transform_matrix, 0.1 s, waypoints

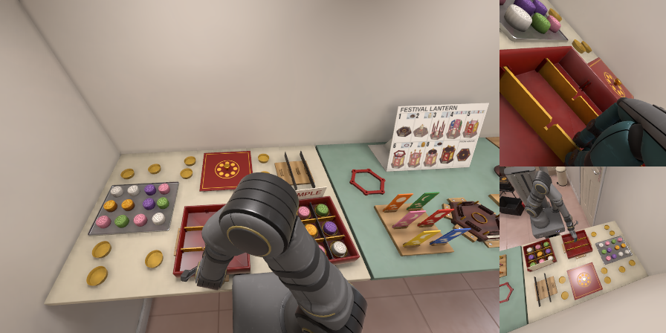R 292 254 29, 13 1 -99, 99 4 13, 0, tips 13 32 105, 18 44 106, 1 44 105. Base. Head -5 48. Camera 18 153 733, 67 -5 -74, -8 -100 0
matrix: -0.036 0.991 0.131 0.292 0.999 0.035 0.013 0.254 0.008 0.131 -0.991 0.029; gripper: 0.000; thumb: 0.013 0.032 0.105; index: 0.018 0.044 0.106; middle: 0.001 0.044 0.105
base: 0.000 0.000 0.000
head: -0.081 0.830

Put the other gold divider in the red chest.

matrix: -0.038 0.990 0.135 0.292 0.999 0.038 0.001 0.254 -0.005 0.135 -0.991 0.029; gripper: 0.002; thumb: 0.013 0.031 0.104; index: 0.018 0.048 0.107; middle: 0.001 0.046 0.105
head: -0.083 0.830
